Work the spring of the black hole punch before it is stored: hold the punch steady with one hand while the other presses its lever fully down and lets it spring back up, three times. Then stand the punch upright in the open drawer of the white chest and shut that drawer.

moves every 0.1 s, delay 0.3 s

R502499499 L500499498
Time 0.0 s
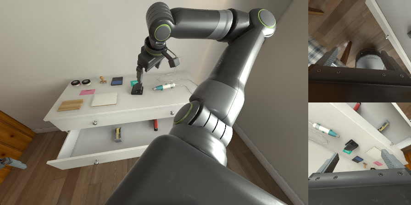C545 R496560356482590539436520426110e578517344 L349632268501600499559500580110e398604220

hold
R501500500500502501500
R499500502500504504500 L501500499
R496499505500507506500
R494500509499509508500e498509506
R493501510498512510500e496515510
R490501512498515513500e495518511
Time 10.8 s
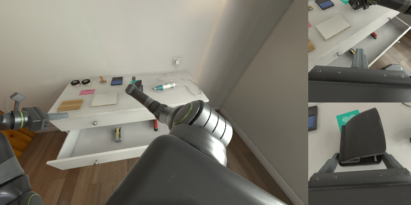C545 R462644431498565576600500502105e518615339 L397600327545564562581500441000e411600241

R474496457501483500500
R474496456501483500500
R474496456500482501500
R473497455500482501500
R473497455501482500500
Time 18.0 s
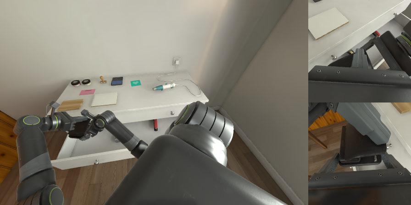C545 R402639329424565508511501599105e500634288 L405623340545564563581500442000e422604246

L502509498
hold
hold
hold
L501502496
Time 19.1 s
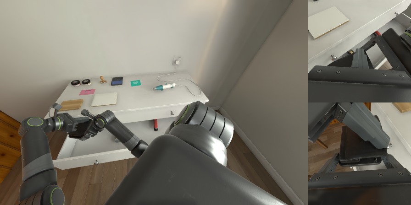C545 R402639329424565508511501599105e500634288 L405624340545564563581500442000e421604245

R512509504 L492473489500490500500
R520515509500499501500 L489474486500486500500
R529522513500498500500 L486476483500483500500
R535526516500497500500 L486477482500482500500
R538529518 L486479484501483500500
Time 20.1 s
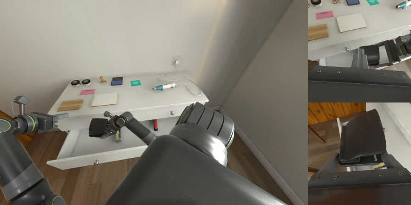C545 R425657340423564504505500600105e529638299 L394601328516564575598500480000e422610240

R539529518500498500500
R538529518501497500500
R536530517
R530532514500499501500
R522533510500499501500
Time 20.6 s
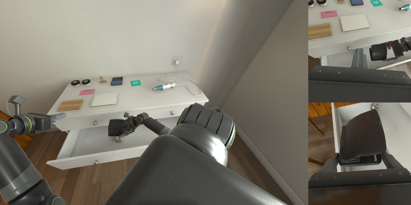C545 R446674351423564500501500600105e548634307 L393600327514564576598500482000e422610240

R513534505500499500500
R506536501
R502537499
R500536498
R500532499
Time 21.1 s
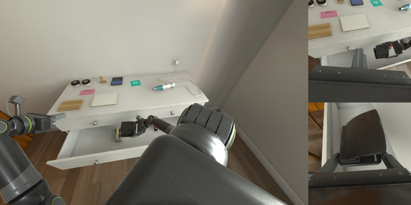C545 R458694358423564498498500600105e548633309 L393600327514564576598500482000e421610240

R500528498
R501520499
R501511499
R501503498
hold
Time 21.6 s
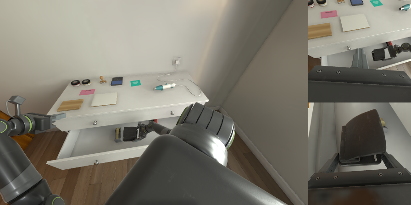C545 R459713357423564499498500600105e536634312 L393600327514564576598500482000e422610240

hold
hold
hold
hold
hold
L500499498
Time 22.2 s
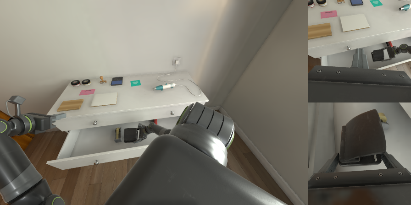C545 R459715357423564499498500600105e535634312 L393600327514564576598500482000e422610240

hold
L500499499
R500498499500499501500
hold
R500499499 L500501498
R501505498e499508500 L500507498e498506500
R500513498e500517500 L501515498e498515500
R501521499e497521501 L501522498e498520500
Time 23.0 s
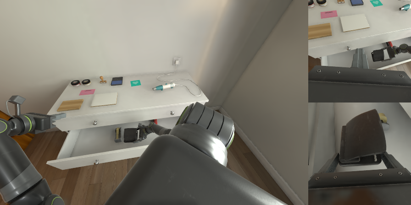C545 R459716357423564498498500600105e534634313 L393600327514564576598500482000e422610240

R500524500e493520503 L500525499e500522499
R500522499e494520503 L500524498e499521499
R500519499e497520501 L501521498e499520500
R501518499e499520501 L501519498500500500500e498519501
R501514499e503521499 L501516498e496517501
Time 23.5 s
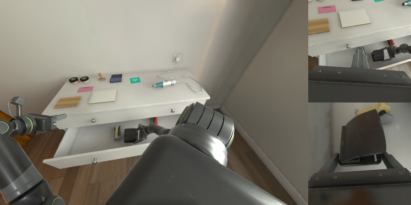C545 R459717357423564498498500600105e533634313 L393602327514564575598500482000e422610240

R500507499e506517498 L500508498e495512502
Re501507500
hold
hold
hold
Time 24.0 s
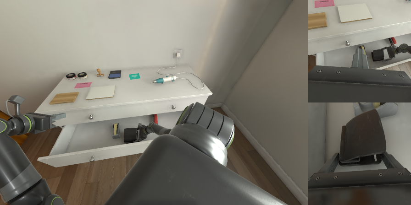C545 R459715357423564498498500600105e535634312 L393599327514564575598500482000e421609240

hold
R500499499 L501500499
R500501499
R500502499
R500502499
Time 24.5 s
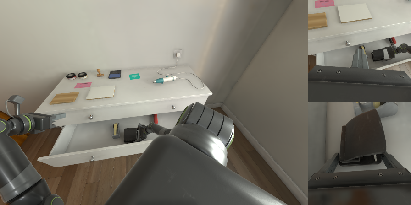C545 R459716358423564498498500600105e534634313 L393600327514564575598500482000e421609240

R500501499
R500502498
R501504498
R501497499
hold
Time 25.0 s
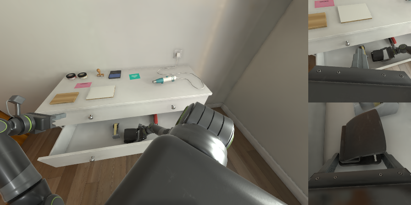C545 R458718358422563498498500600105e532633314 L393600328514564575598500482000e421610240

hold
R500498499500500501500
hold
hold
R499498499500500500510
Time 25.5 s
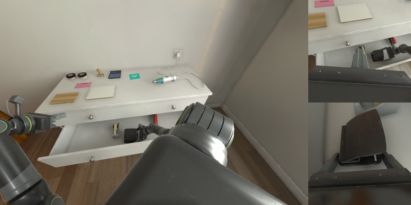C545 R459717357423564498497500600105e532633313 L393600327514564575598500482000e421610240

hold
R500498499
hold
R501498499
R501496499500500499500
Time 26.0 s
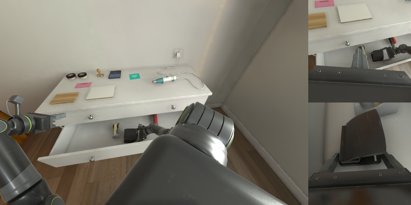C545 R458717358423563498497500600110e532633314 L393600328514564575598500482000e421610240

R501491499
R501485499
R501477499
R501468498
R500460499
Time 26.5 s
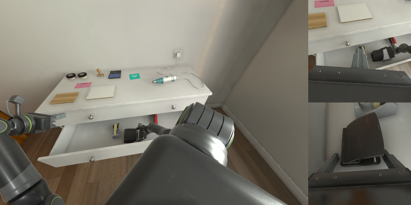C545 R459714358423564498497500600110e536634312 L393600328514564575598500482000e421610240

R500454499
R500450499500500500500
R500449499
R502452498500501500500
R507458497500503500500
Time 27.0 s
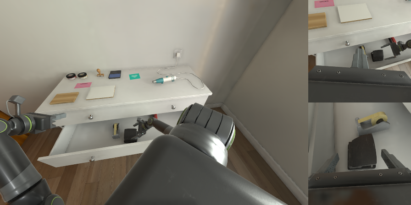C545 R459692358424565498498500600110e550633310 L393600328514564575598500482000e421610240

R514468495500506500460
R523481492500511501460
R530491489500515501460
R534496488500517500460
R536498487500517500460
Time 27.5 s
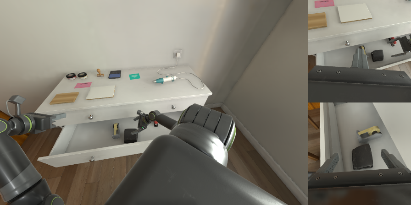C545 R465672356424565506508500600106e565628308 L393600328514564575598500482000e421610240

R537500487500518501460
R537500488501518501460
R537499487501518500460
R537499487500518500464
R537499487500518500500
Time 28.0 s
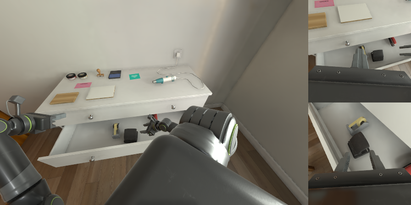C545 R485671349430564531540500591036e582623291 L393600328514564575598500482000e421609240

R538500487500518500500
R538500487500518500500
R538500487500518500500
R538499486501518500500
R539499486501518500500
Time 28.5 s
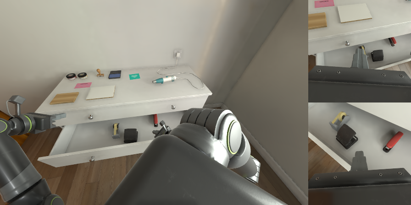C545 R505671342445565552569500572000e592616271 L393600328514564575598500482000e421609241

R539500486500518500500
R539500486500518500500
R539499486500518500500
R539500486500518500500
R536503487501517500500
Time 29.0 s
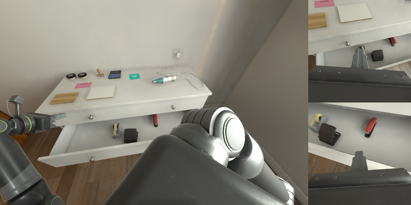C545 R527671335466565568589500545000e596607253 L393600328514564575598500482000e421609241

R531510489501514500500
R523520494500510500500
R514530499500507500500
R505536502
R500534503
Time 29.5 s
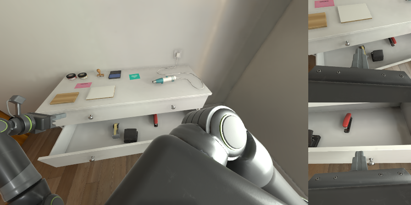C545 R545678329487565575598500518000e595602243 L393600328514564575598500482000e421609241

R500525502
R500514501
R500506500
hold
hold
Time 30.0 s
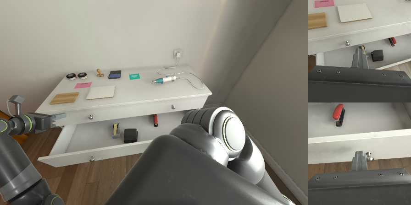C545 R546692331488564576599500516000e589610246 L393600328514564575598500482000e421609241

R501499503
R501500507500501500500
R500500508
R499499508
R498499508
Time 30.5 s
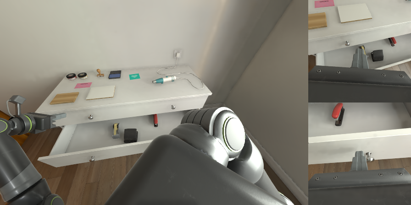C545 R546692333488565575599500515000e590611248 L393600328514564575598500482000e421609241

R498499508
R499499509
R498499514
R497499520
R496499526
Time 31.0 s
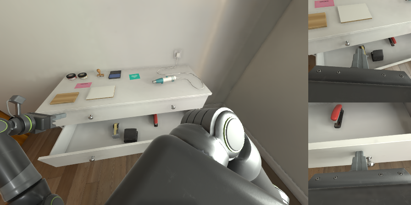C545 R545692337488565575599500515000e591612253 L393600328514564575598500482000e421609241

R495499531
R495499535
R494499539
R493499542
R493499543
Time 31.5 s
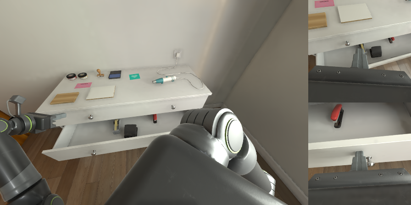C545 R543692351488565575599500515000e592615266 L392600328514564575598500482000e421609241

R493499543
R493499542
R493499542
R494499539
R494498535
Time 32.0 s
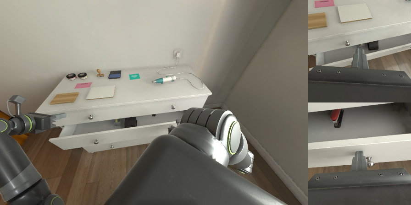C545 R540692373488565575599500515000e589618287 L393600328514564575598500482000e421609241

R495498530
R496498525
R497498519
R498498514
R499498508
